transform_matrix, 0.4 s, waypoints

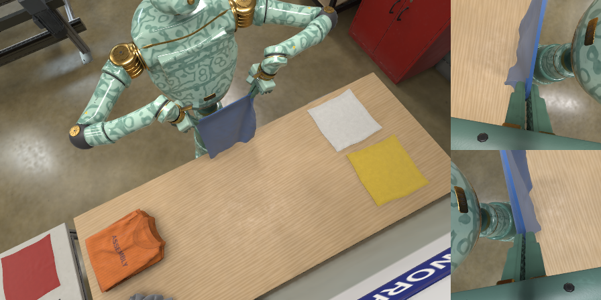R 281 -113 1286, -6 40 -92, 100 -2 -8, 2. L 279 145 1285, -9 -38 -92, -100 1 9, 5. Base. Camera 795 -138 2189, -36 8 -93, 44 89 -9
right matrix: 0.050 0.997 -0.064 0.281 0.917 -0.021 0.398 -0.113 0.395 -0.078 -0.915 1.286; gripper: 0.002
left matrix: 0.025 -0.996 -0.091 0.279 -0.924 0.012 -0.383 0.145 0.382 0.094 -0.919 1.285; gripper: 0.005
base: 0.000 0.000 0.000

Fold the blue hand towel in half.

right matrix: 0.051 0.997 -0.065 0.319 0.933 -0.024 0.360 -0.122 0.357 -0.079 -0.931 1.268; gripper: 0.001
left matrix: 0.027 -0.996 -0.086 0.316 -0.935 0.005 -0.354 0.154 0.353 0.090 -0.931 1.267; gripper: 0.000
